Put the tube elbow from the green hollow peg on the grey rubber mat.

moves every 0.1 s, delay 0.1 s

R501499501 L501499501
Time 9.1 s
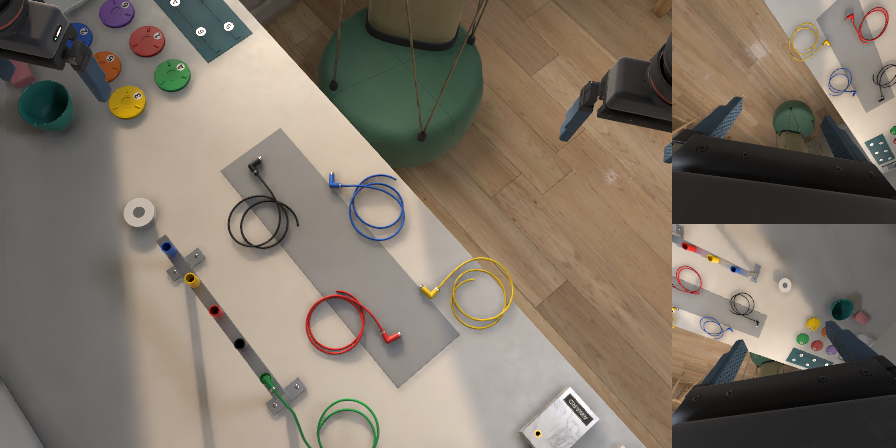C572 R418656345500600500403500524110e366618459 L583660326500600500403500524110e697622378

R501498501 L496499499500499500500
L490501495499498500494
L479504489498495500500
R500499501 L470506483498493500486
L461508478497492499500
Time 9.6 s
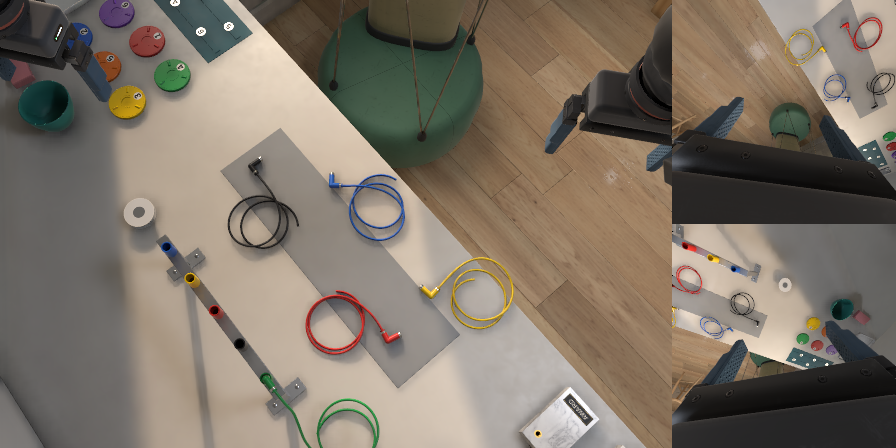C572 R418656345500600500403500524110e366618459 L576661322500600499402501518097e693622374

L457509476497490499492e456496470
L455509475497490500500
L455508474496490500492
L457508475496490500500
L458509476496490500492
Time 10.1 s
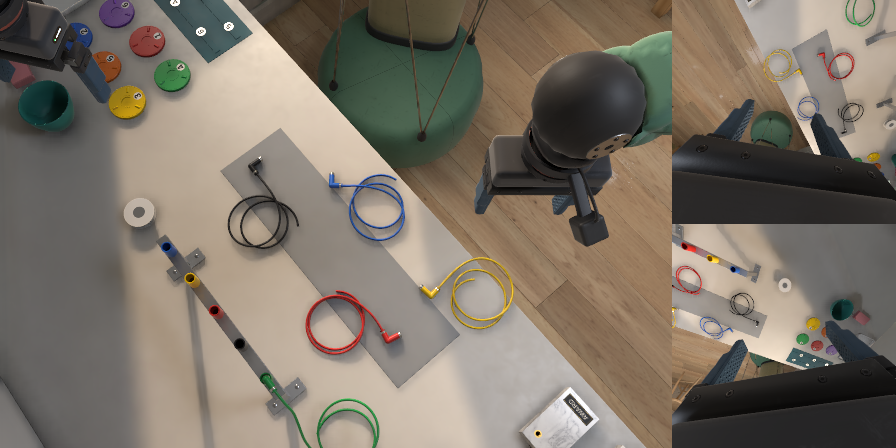C572 R418657344500600500403500524110e366618459 L550667307503600494400503498080e666620358

L456510474496489499500
R502498501 L457509474496490499492e446501480
L457509475496490500500e445502482
L457508475496490500491e444504484
L458508475496490500500
